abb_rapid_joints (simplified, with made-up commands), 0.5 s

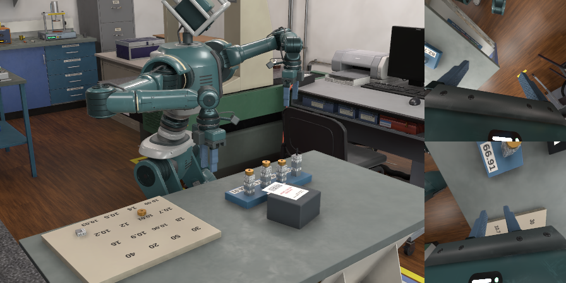R joints 84 98 -82 129 -88 91 -30, 294 -404 132, 0 0 -100, 87 -50 0, 36. L joints 109 48 -95 118 -74 92 -110, 381 169 210, 0 0 -100, 0 100 0, 110. Torso joints 405. Base. Camera 879 -1665 678, -39 86 -32, 91 41 -1
T_ROB_R: MoveAbsJ [84.0,98.2,-82.4,128.6,-88.2,91.0,-29.7], v10, fine, tool0;
T_ROB_R: g_MoveTo 36.3;
T_ROB_L: MoveAbsJ [108.8,47.7,-94.7,118.2,-74.5,92.2,-109.6], v10, fine, tool0;
T_ROB_L: g_MoveTo 110.0;
Set_torso [405.2];
Set_base [0.0,0.0,0.0];

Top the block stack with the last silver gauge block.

T_ROB_R: MoveAbsJ [85.3,118.0,-88.3,122.9,-89.7,87.2,-52.9], v300, fine, tool0;
T_ROB_L: MoveAbsJ [109.0,47.6,-94.6,118.2,-74.3,92.3,-109.6], v10, fine, tool0;
Set_torso [403.9];
Set_base [-0.1,-0.1,0.0];
